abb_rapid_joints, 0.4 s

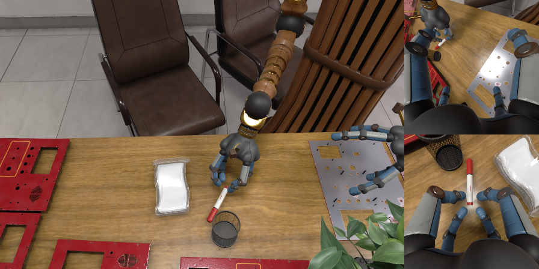R joints 8 -9 -28 101 -9 -55 142, 613 -31 35, 61 15 -78, -36 -82 -44, 41, tips 0 -32 176, 30 0 175, 0 29 176, -29 0 176. L joints 10 -28 21 134 55 -101 12, 354 233 185, 30 -62 -72, -90 -44 0, 195, tips 0 110 179, 110 0 179, 0 -110 179, -110 0 179. Torso joints 494. Camera 988 205 924, -43 -40 -81, -68 73 0
T_ROB_R: MoveAbsJ [7.7,-8.7,-28.2,100.9,-9.1,-54.7,142.3], vmax, fine, tool0;
T_ROB_R: g_MoveTo 41.0;
T_ROB_R: Set_thumb [0.0,-31.6,176.2];
T_ROB_R: Set_index [29.7,0.0,175.5];
T_ROB_R: Set_middle [0.2,29.1,175.6];
T_ROB_R: Set_ring [-28.5,-0.1,175.8];
T_ROB_L: MoveAbsJ [9.5,-28.3,21.2,133.7,55.3,-101.5,12.2], vmax, fine, tool0;
T_ROB_L: g_MoveTo 195.4;
T_ROB_L: Set_thumb [0.0,109.8,178.8];
T_ROB_L: Set_index [109.8,0.0,178.8];
T_ROB_L: Set_middle [0.1,-110.0,178.7];
T_ROB_L: Set_ring [-109.8,0.0,178.8];
Set_torso [494.2];

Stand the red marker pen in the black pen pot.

T_ROB_R: MoveAbsJ [7.6,-8.0,-28.4,100.3,-9.0,-54.6,142.7], vmax, fine, tool0;
T_ROB_R: g_MoveTo 54.9;
T_ROB_R: Set_thumb [0.0,-37.1,178.9];
T_ROB_R: Set_index [37.2,0.0,179.0];
T_ROB_R: Set_middle [0.2,37.5,179.1];
T_ROB_R: Set_ring [-37.2,-0.1,179.3];
T_ROB_L: MoveAbsJ [9.5,-28.2,21.2,133.6,55.3,-101.5,12.2], vmax, fine, tool0;
T_ROB_L: Set_middle [0.0,-109.9,178.8];
